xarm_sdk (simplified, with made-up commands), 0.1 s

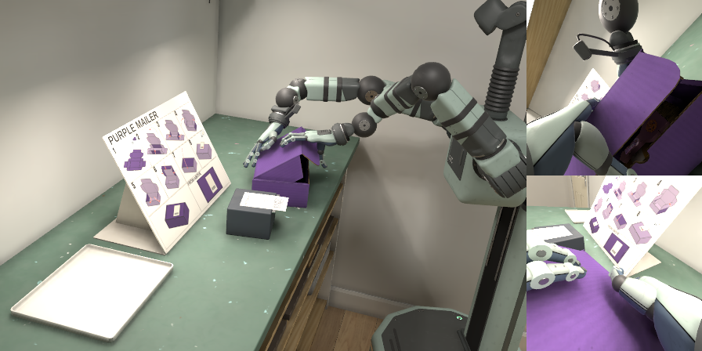R 646 -48 69, -36 46 -81, 92 32 -23, 29, tips 48 72 62, 15 103 97, 3 124 91, -15 122 82. L 566 -9 103, 43 1 -90, -90 -1 -43, 81, tips 12 31 89, 18 -110 90, 3 -111 91, -11 -111 88. Base. Camera 644 1462 699, 2 -91 -41, -100 -5 7
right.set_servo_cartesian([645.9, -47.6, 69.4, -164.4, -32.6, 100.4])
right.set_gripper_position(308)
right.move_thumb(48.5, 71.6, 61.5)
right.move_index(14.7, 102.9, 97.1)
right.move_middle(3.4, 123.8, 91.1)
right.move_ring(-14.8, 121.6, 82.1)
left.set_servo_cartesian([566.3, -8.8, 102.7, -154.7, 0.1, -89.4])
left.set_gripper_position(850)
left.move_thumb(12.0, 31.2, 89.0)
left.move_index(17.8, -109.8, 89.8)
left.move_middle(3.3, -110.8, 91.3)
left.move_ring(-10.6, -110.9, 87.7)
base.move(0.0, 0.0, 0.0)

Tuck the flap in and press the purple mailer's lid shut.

right.set_servo_cartesian([642.9, -45.8, 67.8, -164.3, -32.5, 101.1])
right.set_gripper_position(139)
right.move_thumb(49.4, 71.5, 62.1)
right.move_index(16.3, 92.9, 102.7)
right.move_middle(3.4, 122.9, 91.2)
right.move_ring(-14.6, 121.0, 82.5)
left.set_servo_cartesian([585.0, -8.0, 94.8, -154.4, 0.1, -89.2])
left.move_thumb(12.6, 31.1, 89.1)
left.move_index(17.8, -110.2, 89.7)
left.move_middle(3.2, -111.5, 90.9)
left.move_ring(-10.4, -111.1, 87.8)
base.move(0.1, -0.3, 0.0)
